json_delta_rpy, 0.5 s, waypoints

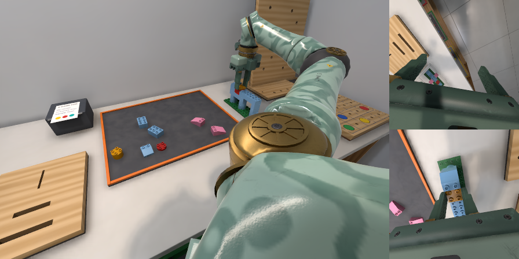R 209 -757 100, 0 -1 -100, -74 -68 1, 31. L 510 110 236, 1 0 -100, 0 100 0, 110. Base. Head -73 39. Camera 206 -81 390, 23 -74 -64, -96 -29 0

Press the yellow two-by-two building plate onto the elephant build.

{"right": {"position": {"x": 0.2, "y": 1.4, "z": -7.8}, "rotation": {"roll": 0.0, "pitch": -0.4, "yaw": 0.0}, "grip": 0.19}, "left": {"position": {"x": 0.4, "y": -0.4, "z": -0.1}}, "base": {"forward": -0.2, "left": -0.1, "turn_left": 0.0}}
